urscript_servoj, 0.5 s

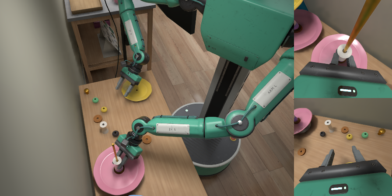R joints 19 80 -70 128 -9 -52 -83, 432 -405 118, 71 -9 -70, -12 -99 1, 60. L joints 61 -7 -89 53 18 -56 -104, 745 -149 110, 72 -9 -69, -12 -99 0, 23. Torso joints 744. Base. Camera 956 170 1051, -48 -37 -79, -62 79 1
servoj([0.3266, 1.3994, -1.2192, 2.2315, -0.1555, -0.9150, -1.4488]) # right
rq_move(116) # right
servoj([1.0600, -0.1233, -1.5546, 0.9231, 0.3065, -0.9820, -1.8145]) # left
rq_move(202) # left
set_torso([0.744])
set_base([0.000, 0.000, 0.0000])

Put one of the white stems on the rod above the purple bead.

servoj([0.3561, 1.4080, -1.2015, 2.1778, -0.1010, -0.8512, -1.4814]) # right
servoj([1.0594, -0.1155, -1.5547, 0.9432, 0.3095, -0.9967, -1.8146]) # left
rq_move(126) # left
set_base([0.000, 0.000, -0.0002])
